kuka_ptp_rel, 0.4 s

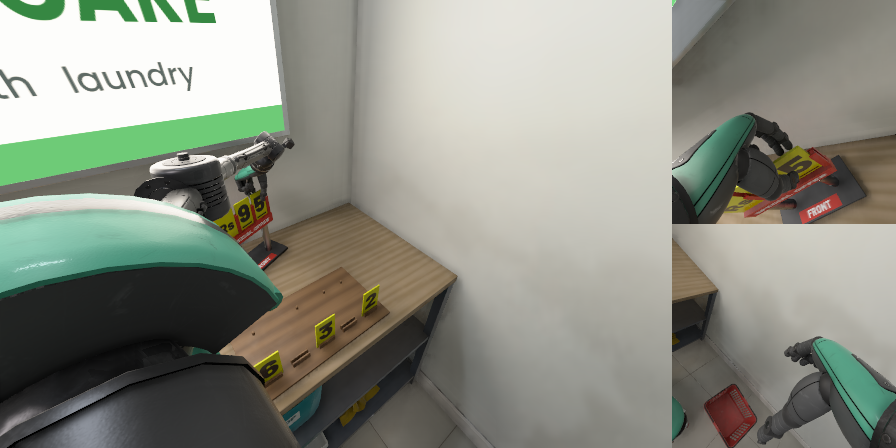R joints 72 108 -18 135 118 -89 30, 249 -292 579, 0 0 -100, 99 17 0, 96, tips 15 -12 123, 21 106 124, 4 106 125, -13 107 122, -28 104 102. L joints 66 69 -68 35 47 -72 81, 372 803 254, 1 4 -100, 29 -96 -3, 30, tips 15 -25 124, 24 -69 126, 6 -69 126, -10 -40 64, -22 -39 58. Torso joints 431. Base. Head 48 36. Camera 60 65 687, 54 60 -59, 74 -67 0

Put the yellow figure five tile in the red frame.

R: PTP_REL {A1 0.10, A2 0.08, A3 -0.09, A4 0.01, A5 0.05, A6 0.03, A7 -0.06}
L: PTP_REL {A1 0.96, A2 0.90, A3 0.30, A4 1.40, A5 -0.49, A6 -1.37, A7 -0.34}
L: GRIP(41.1)
L: SET_thumb({thumb_x 0.0, thumb_y 7.0, thumb_z 0.0})
L: SET_index({index_x 0.0, index_y -7.4, index_z 0.0})
L: SET_middle({middle_x 0.0, middle_y -7.4, middle_z 0.0})
L: SET_ring({ring_x 0.1, ring_y 0.2, ring_z 2.0})
